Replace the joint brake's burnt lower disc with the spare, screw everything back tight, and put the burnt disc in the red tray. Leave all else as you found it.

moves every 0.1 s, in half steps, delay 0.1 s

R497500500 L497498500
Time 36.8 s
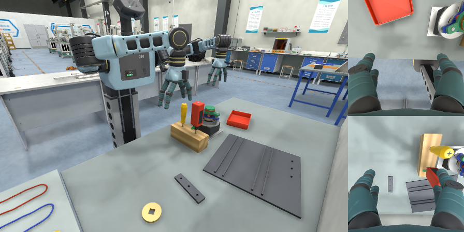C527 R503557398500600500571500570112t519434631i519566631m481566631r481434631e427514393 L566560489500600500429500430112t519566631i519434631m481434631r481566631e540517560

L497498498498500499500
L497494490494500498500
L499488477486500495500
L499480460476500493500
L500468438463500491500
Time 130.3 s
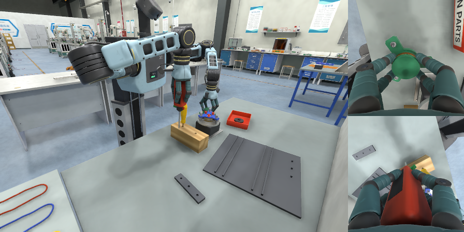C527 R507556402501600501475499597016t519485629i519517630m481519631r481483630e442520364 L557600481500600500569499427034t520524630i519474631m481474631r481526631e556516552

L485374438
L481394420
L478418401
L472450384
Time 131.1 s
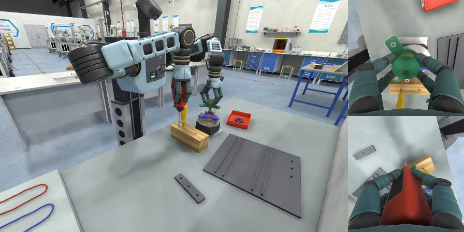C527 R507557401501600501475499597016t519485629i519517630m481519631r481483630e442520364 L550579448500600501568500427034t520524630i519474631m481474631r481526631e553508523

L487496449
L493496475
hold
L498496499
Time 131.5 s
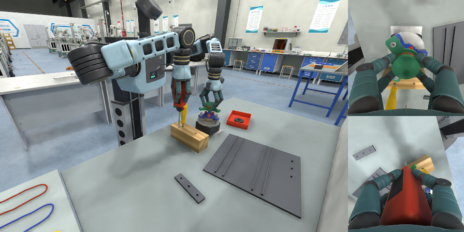C527 R507557402501600501475499597016t519485629i519517630m481519631r481483630e442520364 L549579441500600500569500427034t520524630i519474631m481474631r481526631e552509517

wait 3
Li501537482m501538481r501462481
hold
L500496507
hold
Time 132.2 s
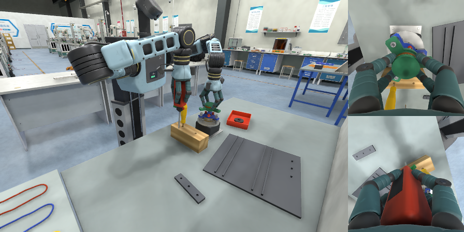C527 R507557402501600501475499597016t519485629i519517630m481519631r481483630e442520364 L549579441500600500569500427034t520524630i519474631m481474631r481526631e552509517

Li501537482m501538482r501462481
Li501537482m501538482r501462481
Li501537482m501538481r501462481
Li501537482m501538481r501462481
Li501537482m501538481r501462481
L498498503500502500500i501537482m501538482r501462481
L498504503i501537482m501538482r501462481
L496510502500504500500t498477491i502537482m502538481r502462481
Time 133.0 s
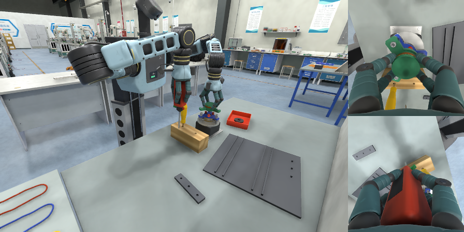C527 R507557402501600501475499597016t519485629i519517630m481519631r481483630e442520364 L549579441500600500568500427034t520524630i519474631m481474631r481526631e552509517

L499510502i502537482m502538481r502462481
L499508502i502537482m502538482r502462481
L498504503i502537482m502538482r502462481
L498502503i502537482m502538482r502462481
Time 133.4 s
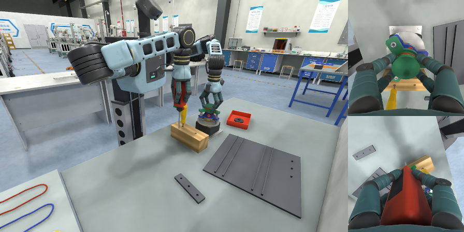C527 R507557401501600501475499597016t519485629i519517630m481519631r481483630e442520364 L549582441500600500567500426034t519524630i519474631m481474631r481526631e552510516

L498500503i502537482m502538482r502462481
L498500503i502537482m502538482r502462481
Li502537482m502538482r502462481
L499500504i502537482m502538482r502462481
